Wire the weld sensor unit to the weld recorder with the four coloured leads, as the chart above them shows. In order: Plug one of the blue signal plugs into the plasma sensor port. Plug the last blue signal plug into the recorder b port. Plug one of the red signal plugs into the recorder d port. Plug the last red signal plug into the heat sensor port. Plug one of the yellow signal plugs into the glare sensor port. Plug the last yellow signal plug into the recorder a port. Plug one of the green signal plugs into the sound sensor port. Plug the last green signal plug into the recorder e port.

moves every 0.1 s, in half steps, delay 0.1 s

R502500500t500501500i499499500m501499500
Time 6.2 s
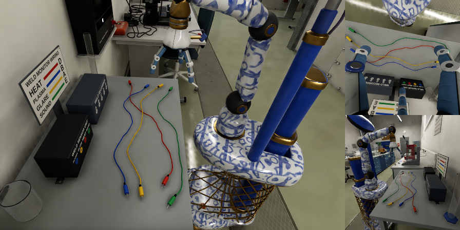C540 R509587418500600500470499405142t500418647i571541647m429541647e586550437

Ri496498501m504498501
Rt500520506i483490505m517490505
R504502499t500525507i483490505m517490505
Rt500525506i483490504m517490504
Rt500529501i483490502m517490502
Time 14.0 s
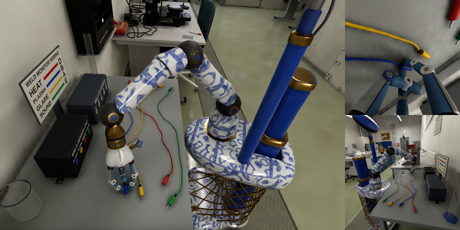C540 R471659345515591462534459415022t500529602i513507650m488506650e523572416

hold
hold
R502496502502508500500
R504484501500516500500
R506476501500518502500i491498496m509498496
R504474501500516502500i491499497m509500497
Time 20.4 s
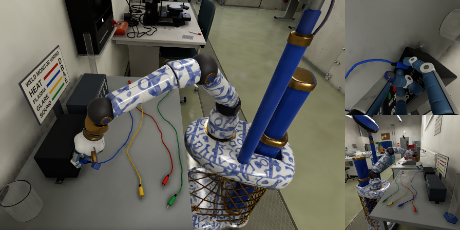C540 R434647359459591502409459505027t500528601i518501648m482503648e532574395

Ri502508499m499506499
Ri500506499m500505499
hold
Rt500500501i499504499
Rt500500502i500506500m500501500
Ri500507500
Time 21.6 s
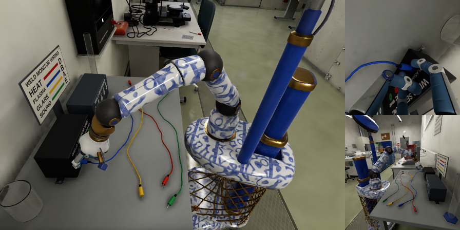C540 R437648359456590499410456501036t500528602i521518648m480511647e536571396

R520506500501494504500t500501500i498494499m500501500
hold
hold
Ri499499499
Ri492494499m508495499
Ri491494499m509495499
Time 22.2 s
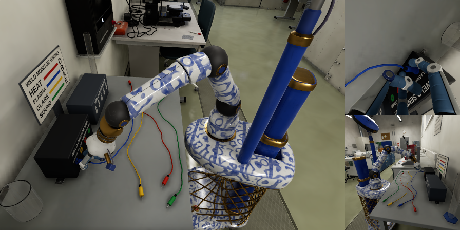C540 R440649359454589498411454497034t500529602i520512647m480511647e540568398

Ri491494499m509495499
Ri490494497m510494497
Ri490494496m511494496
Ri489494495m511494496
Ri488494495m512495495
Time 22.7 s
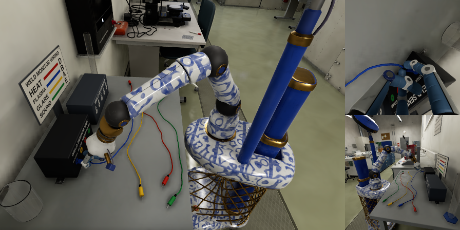C540 R440649359454589498411454497018t500529602i510505646m490505646e540568398

Ri488495495
Rt500499499i488496495
Rt500499498
hold
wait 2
R502498500
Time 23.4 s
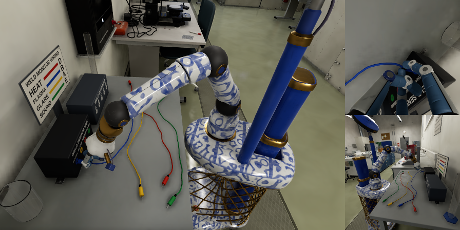C540 R440649359454589498411454497016t500528600i509503647m490503647e540568398

R496496501
R488496500
R480496502
R474498501
R467502500
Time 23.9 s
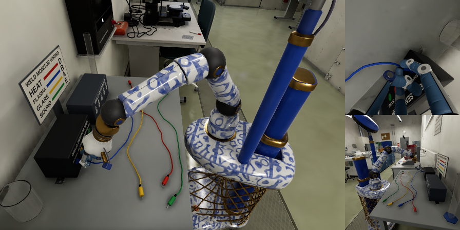C540 R437648359454589498411454497016t500528600i509496645m491495644e538569397

R467502500t500500499i489507498m510507498
R476502500i489507498m512507498
R480504500
Rt500500501m512511499
R484504501
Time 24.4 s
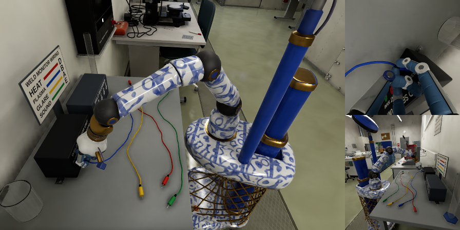C540 R434648359455589498411455497024t500528600i508487641m490487641e534572397

hold
R486504501
R496504501
R509504502
R517504503
R521504502
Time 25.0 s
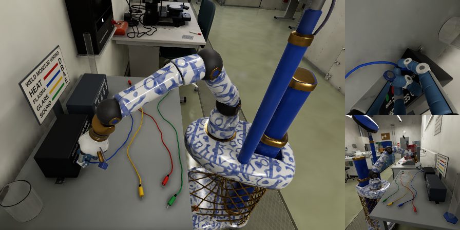C540 R436648359454589498411454497018t500528600i509493644m491493644e535571397

R514502501t500500499i488504496m512504496
Ri487499494m512499494
Ri487497493m512497493
Rt500500501
hold
Rt500500502
Rt500501502i507504500m493504500
hold
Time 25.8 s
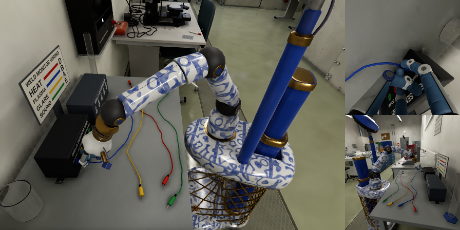C540 R437648360454589498411454497015t500528601i509499646m491499645e538569398

Rt500500499i507504500m493504500
R504500499t500499497i507505499m493505499
Rt500499498i507508501m493508501
Ri505508501m495507501
Ri502506502m498506502
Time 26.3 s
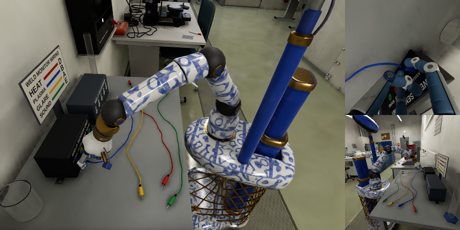C540 R438648360454589498411454497027t500528600i518505645m482505644e538569398

Rt500500501
hold
Rt500501502i500501500
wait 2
R506496499
R510488500500504502500
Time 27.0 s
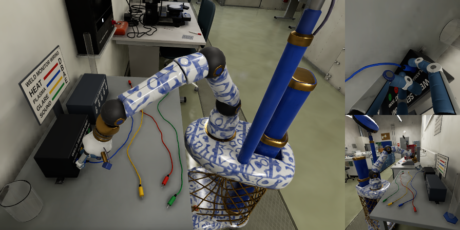C540 R438648360454589498411454497034t500529602i520511647m480511646e538569398

R519474503500514502500
R526462509500524500500
R528470531500530500500
R526484554500534500500
R523492569502536498500
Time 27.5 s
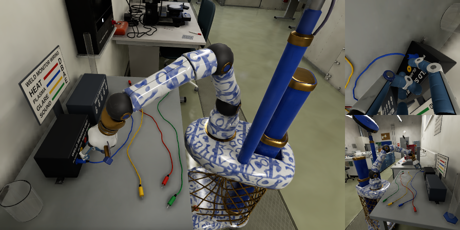C540 R443641365454588506413453515034t500529602i520511647m480511646e543566398

R522498575502538498500
R519502578500538500500
R519502578500538500500
R519502580502538498500
R519502580502538498500
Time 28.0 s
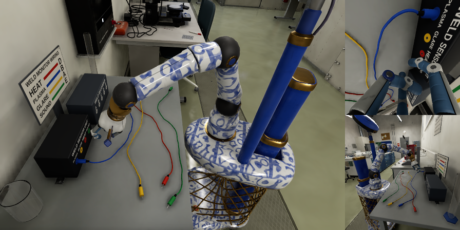C540 R448641389461589523425455547034t500529602i520511647m480511646e548562403

R519502580500538500500
R519502580500538500500
R519502580500538498500
R519502578500538498500
R519500580500538500500
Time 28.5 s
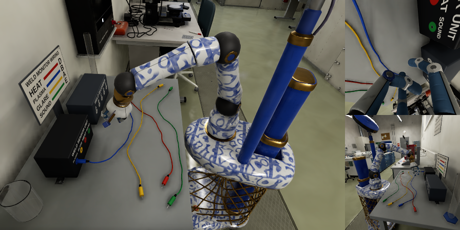C540 R453641409471590533444456570034t500529602i520511647m480511646e549560406

R517500580502538500500e477510496
R517502580502536498500e473512495
R517502578500536500500
R517502582500538500500
R519502582500538500500
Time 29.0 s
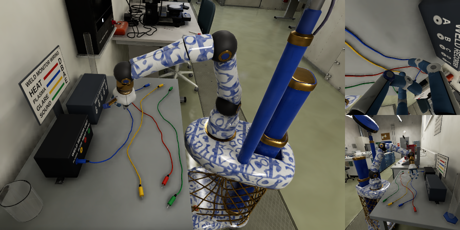C540 R458642435487590541475457587034t500529602i520511647m480511646e546560409

R517502580500538500500
R517502580500538500500
R517504578500536500500
R517506578500536500500
R517508578498538500500
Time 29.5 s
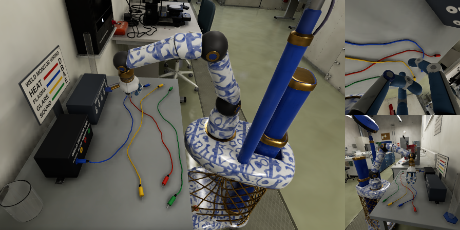C540 R461643455501591542504458591034t500529602i520511647m480511646e541562411

R514510577500538500500
R516510576500538500500
R516510576500536502500
R517510578500536502500
R516510576500538500500
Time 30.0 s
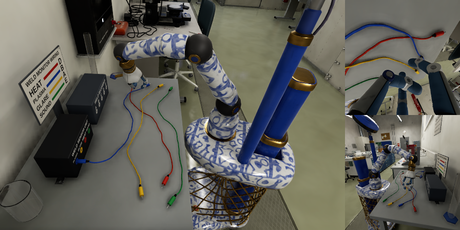C540 R466646479517591537539459582034t500529602i520511647m480511646e528568418

R517510578500538500500
R517510578500536502500
R516510572498534502500
R514508565500530502500
R510506543500520500500
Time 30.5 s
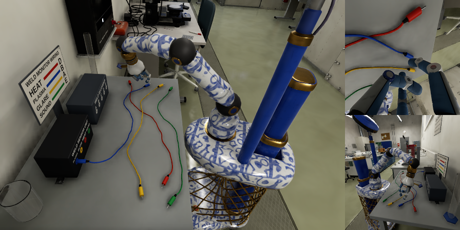C540 R469649499528592529564460565034t500529602i520511647m480511646e516575429

R508502519500510500500
R505500505
hold
hold
R504516501
R507534505
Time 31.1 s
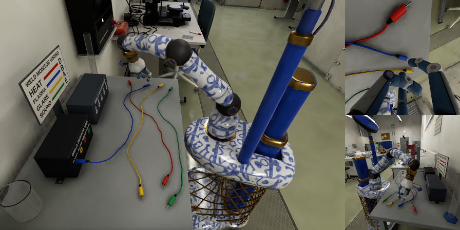C540 R470649502529592527567460562034t500529602i520511647m480511646e515577431

R507546505500502500500
R507548503
R506536499
R504516499
R504506499
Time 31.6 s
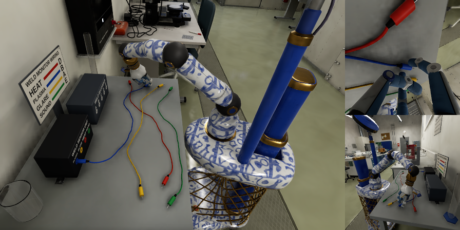C540 R471660503530592527568460562034t500529602i520511647m480511646e512580432

hold
hold
hold
Ri492496501m508496501
hold
Ri492495500m508496500
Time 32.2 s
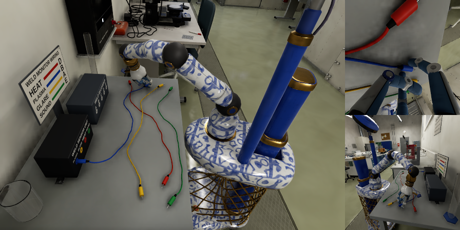C540 R471660503530592527568460562030t500529602i518511648m482510647e512580432

Ri491494498m510495498
R502502498i490492496m510494497
hold
Ri492494497
Ri492497497m508497497
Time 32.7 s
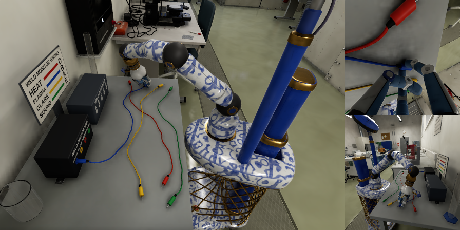C540 R471660503530592527568460562022t500529602i513506648m488506648e512580432

hold
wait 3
R502502498
hold
hold
hold
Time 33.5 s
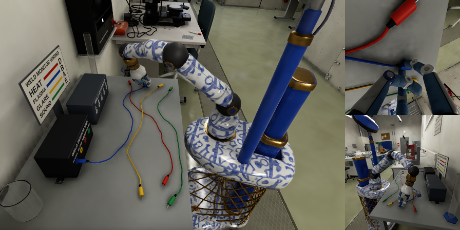C540 R471660503530592527568460562021t500529602i513506648m488505648e512580432

hold
Rt500499499i487495494m513495494
Ri486495493m513495493
Rt500499500
Rt500500501
Rm512498494
R504502499i487497494
